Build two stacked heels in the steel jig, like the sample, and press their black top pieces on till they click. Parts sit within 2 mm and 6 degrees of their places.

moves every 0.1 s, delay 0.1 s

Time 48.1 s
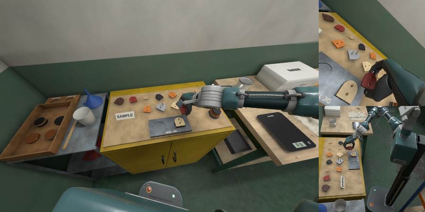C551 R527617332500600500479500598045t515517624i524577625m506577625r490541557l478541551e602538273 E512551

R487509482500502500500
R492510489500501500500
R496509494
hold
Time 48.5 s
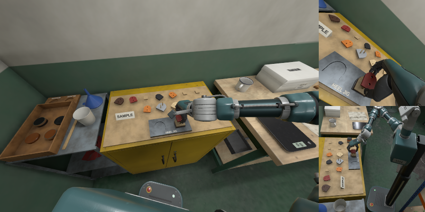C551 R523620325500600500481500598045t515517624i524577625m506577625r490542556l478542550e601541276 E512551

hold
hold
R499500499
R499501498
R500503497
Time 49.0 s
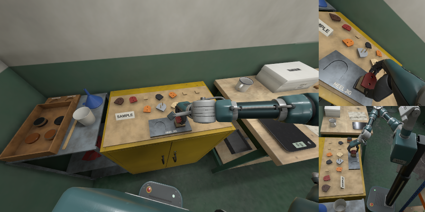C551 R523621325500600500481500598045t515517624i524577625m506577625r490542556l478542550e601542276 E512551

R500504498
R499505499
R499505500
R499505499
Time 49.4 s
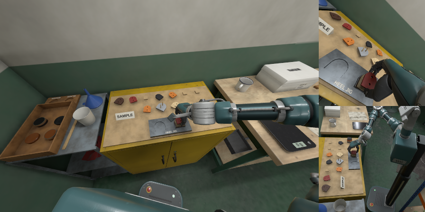C551 R523623324500600500481500598045t515517624i524577625m506577625r490542556l478542550e602543276 E512551

R499504499
R498504499
R498504499t501529492r500501499
R499505499
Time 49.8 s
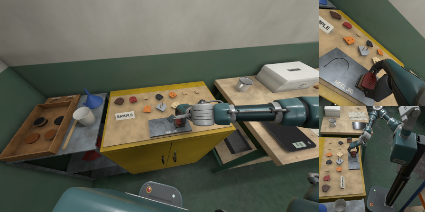C551 R523625324500600500481500598045t515517624i524577625m506577625r490542556l478542550e601544276 E512551

R499505499
R499504499t501522495i499489498m500489497
R499503499t501508499i499496499m500496499
R499502499t501500500i500501500m500501500
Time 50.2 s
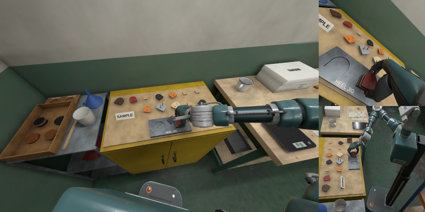C551 R523627324500600500481500598046t514516624i524577625m506577625r490543555l478542550e601546277 E512551

Rt500499500i500502500
Rt500499500i500502500m500502500
Rt500498500i500502500m500502500
Rt500494500i500505500m500506500r500499502l500499501
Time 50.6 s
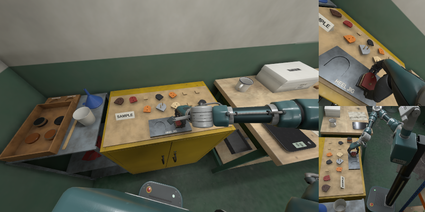C551 R523627324500600500481500598050t515514624i524579625m506579625r490543555l478542550e601546277 E512551

Ri500505500m500506500r500498504l500499503
R498500500t500496500i500503500m500503500l501498506
R498499500t500499500r500499506l501499504
R499494499r500499505e499493499
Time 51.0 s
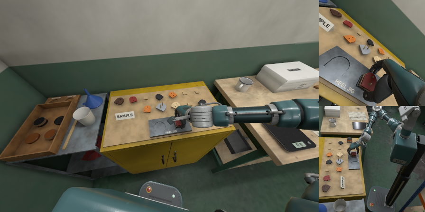C551 R523627324500600499481500598060t515509624i524584625m506584625r490541560l478540555e601546277 E512551

R499488499r500500503l501498503
R498482500t500501500r500500502
R498480501t500498500i500503500m500503500r500500502
R498481507500498500500l500500501
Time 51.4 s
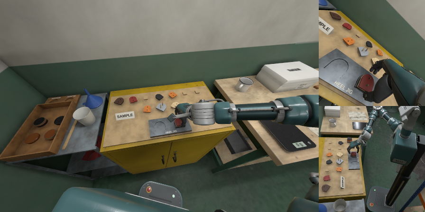C551 R523622324500600500481500598060t515509624i524584625m506584625r490540564l479538558e601543276 E512551

R498485515500496500500r500500502l500501501
R497490527500493500500
R496493538500491500500l500501501e489490510
R494496546500489500500e484490515
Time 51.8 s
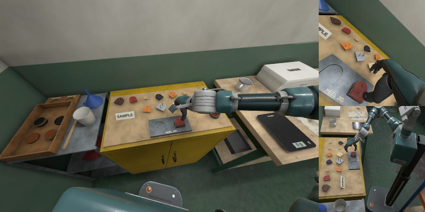C551 R522617335500600499472501596064t515507624i524587625m506587625r490540566l479539559e599538278 E512551

R494498551500487500500
R494499553501487500500
R495499553501487500500
R495499552501487500500
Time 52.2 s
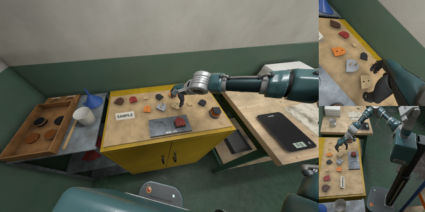C551 R521616354500600499457501590065t515507624i524587625m506587625r490540566l479539559e593536283 E512551

R495499552501487500500
R495501546501488500500
R496503539501490500500
R497506529501493500500
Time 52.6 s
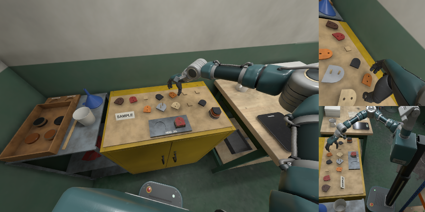C551 R519617376499600499441500581065t515507624i524587625m506587625r490540566l479539559e581546294 E512551

R497509520501495500500
R498512511501496499500e488514508
R498512506
R499508502
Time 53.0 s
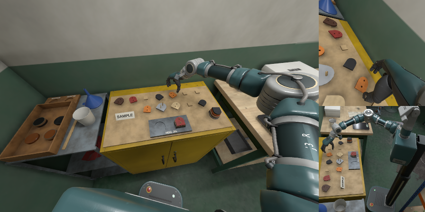C551 R518621383500600499436500577065t515507624i524587625m506587625r490540566l479539559e577551297 E512551

hold
hold
R498499498500500500500
R498500499t500501500i500499500
R498505499t501505500i500496500m500498500r500500499
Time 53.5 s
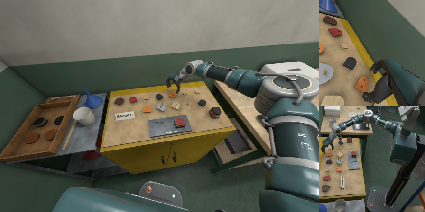C551 R518622383500600500436500577065t515507624i524587625m506587625r490540566l479539559e576552298 E512551

R499511498t500502500i500498500r499500500
R499517498t500505500i500497500m500497500
R499521498t499500500i500499500
R498520498t500499500
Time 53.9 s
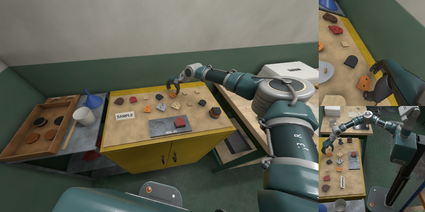C551 R518627383500600500436500577058t515511624i524584625m506585625r490540566l479539559e576555298 E512551

R499516499t500499500r501500500
R499511499
R499507498t500503500i500497500m500497500
R499504498t500508500i500491500m500492500
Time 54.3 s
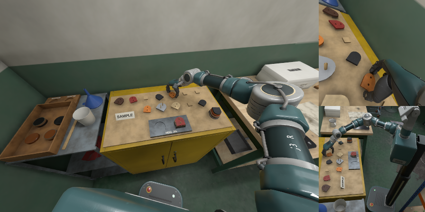C551 R518634383500600500436500577058t515510624i524583625m506584625r490540566l479539559e575559298 E512551

Rt500512500i500488500m500488500
Rt500511500i500489500m500489500
Rt501506499i499498500m500499499
Rt502519497i499495499m500496498r500500497l500500498
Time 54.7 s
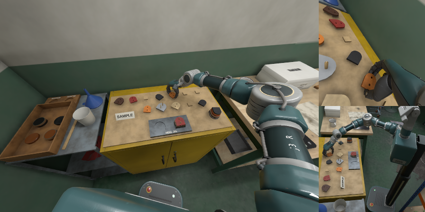C551 R518635383500600500436500577046t514515625i524575626m506576626r490540566l479539559e575560298 E512551

R499500499t503529493i498490498m500491496
R499499499i498487497m500488496l501500497
R498493499t502528493i498483497m499484496r500500497e499494500
R498486499l501501498
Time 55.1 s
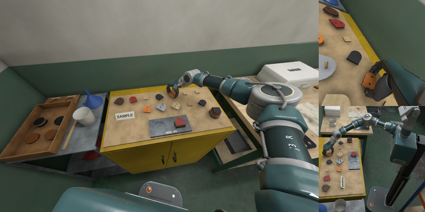C551 R518635383500600499436500577044t515518624i524577625m506577625r491540563l479539557e575560298 E512551

R498479498r499500497l500500498
R499475496t502529492m500486496r499500497l500500498
R500470491500502500500
R500468484500504500500r500501497l500501498
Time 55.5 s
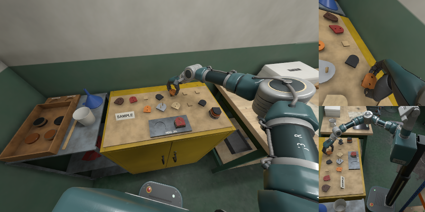C551 R518626382500600500437500577044t515517624i524576625m506576625r490540560l479540554e576555298 E512551

R501473472500507500500e517465486
R502481461500509500500e519462482
R502490452500512500500r500501498l500501498e519466480
R503497448500513500500e518472479
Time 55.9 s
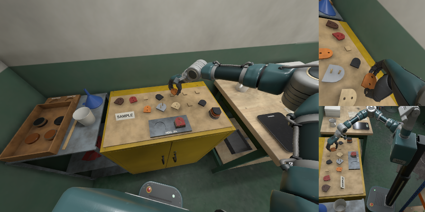C551 R520616367500600500447500585044t515518624i524576625m506576625r490541557l478541552e586538290 E512551

R502500446499514500500e519482479
R503501445499514500500t501529492r500502499e521493479
R503501446499514500500e521500480
R503500447499513500500e518502482
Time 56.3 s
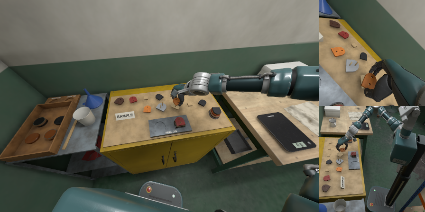C551 R521616348500600500463499593044t515518624i524576625m506576625r490543556l478542551e592533283 E512551

R501500453500512500500
R501502460500510500500
R501506469499508500500
R500508477499506500500
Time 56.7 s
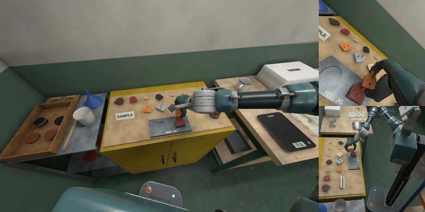C551 R523616330499600501478499598044t514517624i524576625m506576625r490543556l478542551e599535277 E512551

R499509486
R499509492500502499500
R499507497
R499503498499500500500e500499500
